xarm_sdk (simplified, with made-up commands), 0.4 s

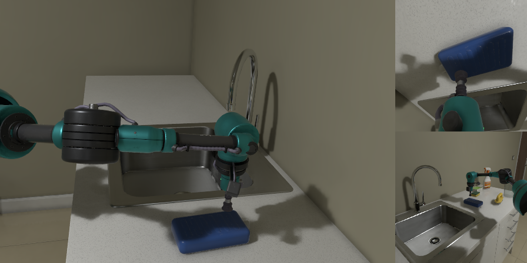R 299 -646 982, 0 0 -100, -67 74 0, 40. Camera -330 -916 1444, 80 45 -38, 51 -86 6
arm.set_servo_cartesian([299.4, -646.0, 981.6, -179.7, 0.1, -138.0])
arm.set_gripper_position(850)

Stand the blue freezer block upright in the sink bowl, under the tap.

arm.set_servo_cartesian([295.5, -646.6, 947.6, -179.7, 0.0, -138.4])
arm.set_gripper_position(0)
